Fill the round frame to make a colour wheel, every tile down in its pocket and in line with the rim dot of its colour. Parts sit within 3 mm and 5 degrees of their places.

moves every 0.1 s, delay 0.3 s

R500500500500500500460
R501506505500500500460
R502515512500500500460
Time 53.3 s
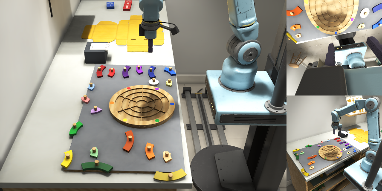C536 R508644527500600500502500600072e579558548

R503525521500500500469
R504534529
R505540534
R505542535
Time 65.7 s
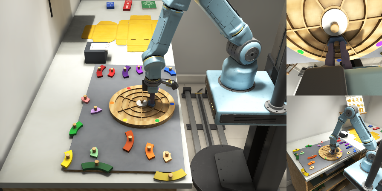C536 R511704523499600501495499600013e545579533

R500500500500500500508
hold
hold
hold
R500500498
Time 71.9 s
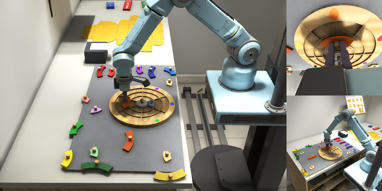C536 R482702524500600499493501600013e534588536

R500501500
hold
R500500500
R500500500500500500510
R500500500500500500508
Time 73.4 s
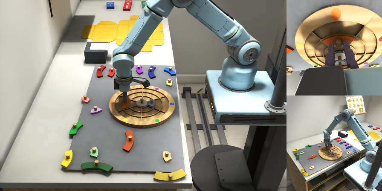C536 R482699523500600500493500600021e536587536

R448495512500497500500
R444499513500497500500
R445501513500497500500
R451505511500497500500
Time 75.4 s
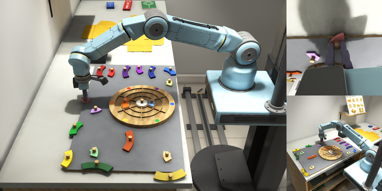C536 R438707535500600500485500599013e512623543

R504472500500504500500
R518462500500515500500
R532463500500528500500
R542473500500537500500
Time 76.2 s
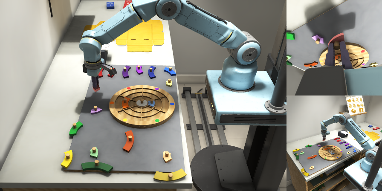C536 R455690534499600500539501592013e527597539

R557501500499551499500
R553507500499548499500
R548513500499543499500
R532519500499529500500
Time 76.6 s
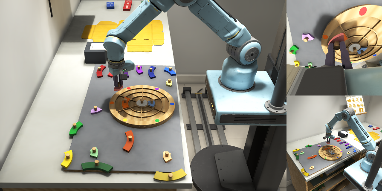C536 R480690534498600499592502539013e541583531

R513522500500512500500
R503517500500503499500
R500506500
hold
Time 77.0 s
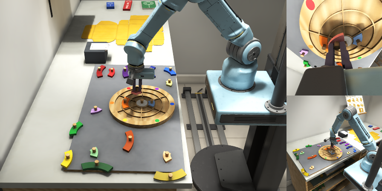C536 R494697534498600499600502496013e545581526

hold
R499505500
R498509500
R498509500
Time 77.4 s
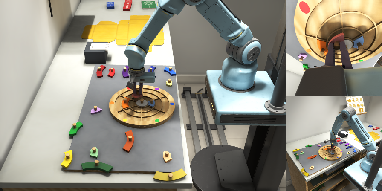C536 R494699534498600499600502496013e544582526

R500507500
R500507501
R500506501
R500504500
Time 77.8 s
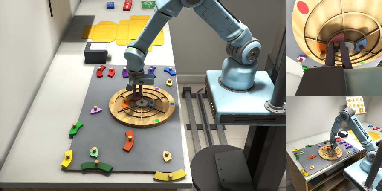C536 R494702534498600499600502496013e541584526

hold
hold
R500501500500500500510
R500500500500500500508
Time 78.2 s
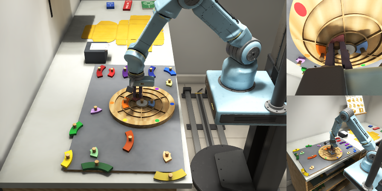C536 R494704534498600499600502496013e540585526

hold
hold
R499500500
R498500500
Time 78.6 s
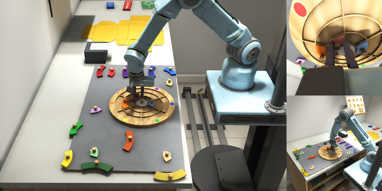C536 R494704534499600499600501496021e540585526

R498493500
R499481500
R496475506
R489479519
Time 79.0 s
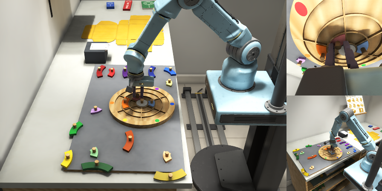C536 R493703534499600499600501496021e541585526

R482486533
R477493542
R473497547
R472500549501499500500
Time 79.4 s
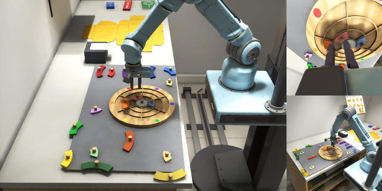C536 R489694542499600499600501496021e543581531

R473500549
R474500547
R474500547500500499500
R473500548
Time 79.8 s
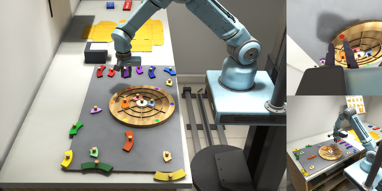C536 R477693563499600500600501497021e534586542

R474503546
R477507542501499501500
R482511531
R489515519
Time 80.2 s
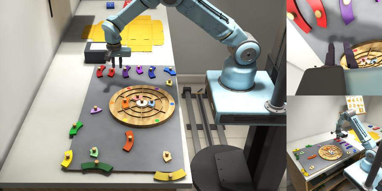C536 R466693584500600500600500497021e526595555

R495513507500500500500
R499506502
R500501500
hold
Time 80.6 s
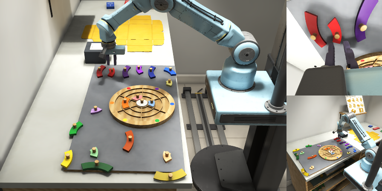C536 R460699593500600500600500498021e521603561

hold
R500509500
R500518501
R501520501
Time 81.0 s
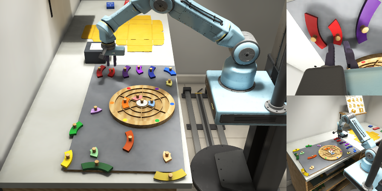C536 R460699593500600500600500498021e521603561

R501515501500500500479
R502507500
hold
hold
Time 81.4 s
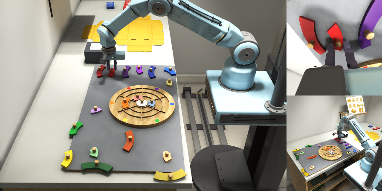C536 R461706594500600500600500498018e519607562

R501501500
hold
hold
R501488499
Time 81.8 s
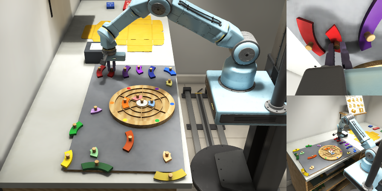C536 R461707594500600500600500498013e519607562

R502474497500497500500
R508463487500485500500
R515462475500472500500
R521473464500461500500
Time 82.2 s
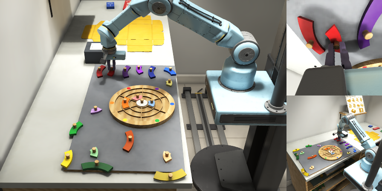C536 R461701593500600500600500500012e521603561

R525488458500454499500
R525497456501451499500
R526498455500450500500
R526500456500451500500
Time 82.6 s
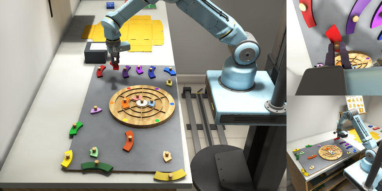C536 R470690579500600500586500552012e531589558

R526501456500451500500
R526500456500451500500
R525501458500452500500
R524507459500455499500
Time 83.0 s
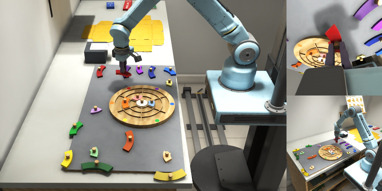C536 R481690559500600500525500597012e539581555

R520513466500463499500
R512519479499477500500
R504520493499492500500
R500513499500499500500
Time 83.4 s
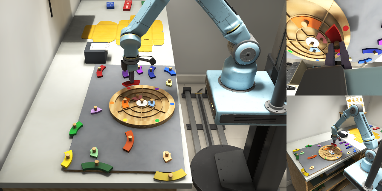C536 R491693542501600500459500591012e542578552

hold
hold
R500500501500500500500
hold
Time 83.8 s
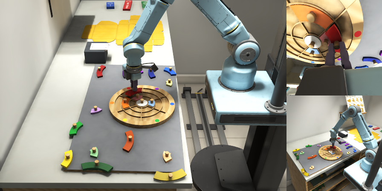C536 R492698539501600500452501588012e539581551

R501504501
R501508501
R500510501501500499500
R500508500
R500507499
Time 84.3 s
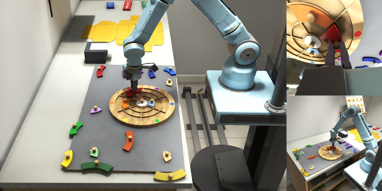C536 R493700540501600500452501588012e538582551

R500505500
R500503500
hold
hold
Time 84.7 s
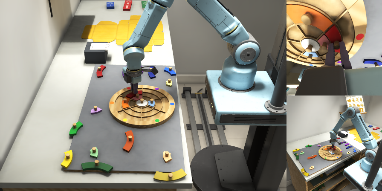C536 R493703540502600501452500588012e536584550

R500500500500500500510
R500500500500500500509
hold
hold
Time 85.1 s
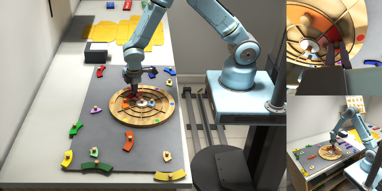C536 R493704540502600501452500588013e536584550

R500501500
R501501498
R501493498
R501480499
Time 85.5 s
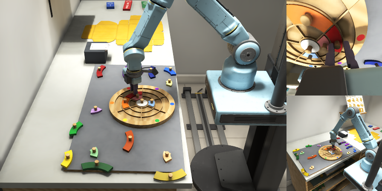C536 R493704540502600500452500588021e536584550

R495475506
R485479518
R475487531
R468493539
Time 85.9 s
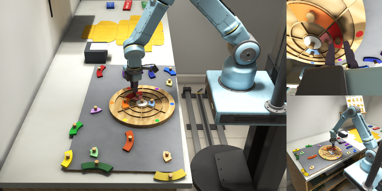C536 R492697540501600501452500588021e540580551

R464498543500500501500
R463500545
R463500545
R462500545
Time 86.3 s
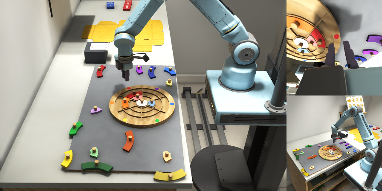C536 R479693556501600501452500588021e536584561

R464500544
R463499545500500501500
R465502542
R468507538
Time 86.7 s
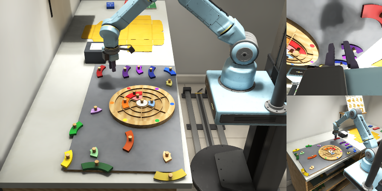C536 R463693576501600501452500588021e529594571

R475512529500500501500
R485515518
R493513508
hold
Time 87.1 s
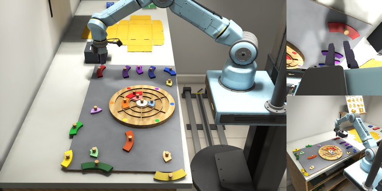C536 R449696592500600500452500588021e521608580

hold
hold
hold
R500510501
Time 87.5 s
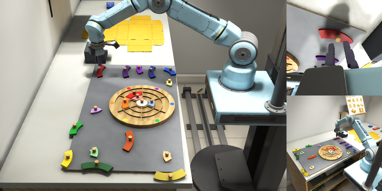C536 R448699594500600500452500588021e520612581

R501519502
R501520502
R500514501500500500479
R499508501
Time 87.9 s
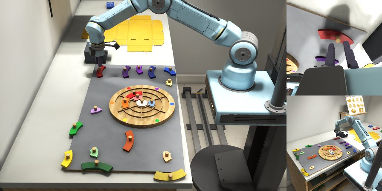C536 R448703595500600500452500588021e519614581

R499503502
hold
hold
hold
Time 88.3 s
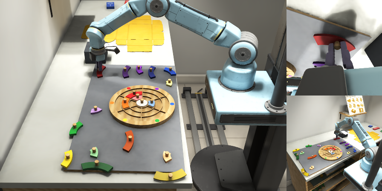C536 R448707595500600500452500588013e518616582

R500486499
R503472496500502500500
R512462485500508500500
R522463473499515500500
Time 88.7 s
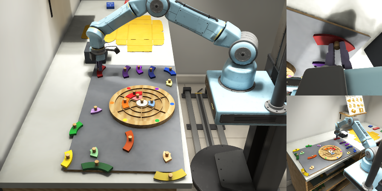C536 R448705596500600500452500588012e519615582

R532474461500522500500
R539488453500528499500
R541497450500530499500
R540499451500529499500
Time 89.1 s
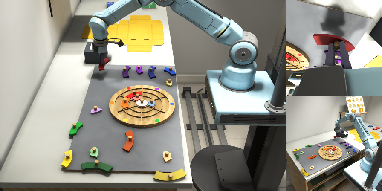C536 R456691585499600500472500596012e526598574

R542500449499530499500
R541502449499529499500
R536507455500526500500
R531513461500522500500
